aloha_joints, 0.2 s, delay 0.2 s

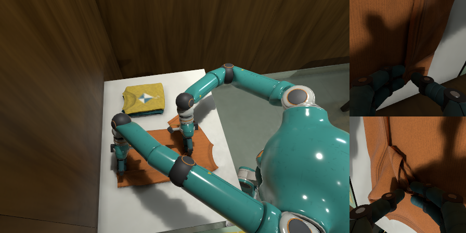R joints 94 49 -51 104 -78 81 -47, 440 7 814, -27 48 -84, 41 -73 -55, 8, tips 0 -13 144, 12 12 146, -12 12 146. L joints 127 20 -117 22 -77 97 145, 682 190 812, -5 53 -85, -49 72 48, 9, tips 0 13 145, 12 -12 146, -12 -12 146. Torso joints 330. Base. Camera 362 339 1660, 20 -48 -85, -94 -35 -2
[2.208, 0.344, -2.043, 0.387, -1.341, 1.689, 2.538, 0.07, 0.000, 0.013, 0.145, 0.012, -0.012, 0.146, -0.012, -0.012, 0.146, 1.633, 0.852, -0.885, 1.815, -1.355, 1.422, -0.827, 0.06, 0.000, -0.013, 0.144, 0.012, 0.012, 0.146, -0.012, 0.012, 0.146, 0.330, 0.000, 0.000, 0.000]

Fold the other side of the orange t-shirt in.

[2.202, 0.326, -2.043, 0.349, -1.342, 1.696, 2.519, 0.11, 0.000, 0.016, 0.146, 0.012, -0.015, 0.147, -0.012, -0.015, 0.147, 1.634, 0.853, -0.884, 1.815, -1.353, 1.424, -0.827, 0.10, 0.000, -0.016, 0.146, 0.012, 0.015, 0.147, -0.012, 0.014, 0.146, 0.330, 0.000, 0.000, 0.000]
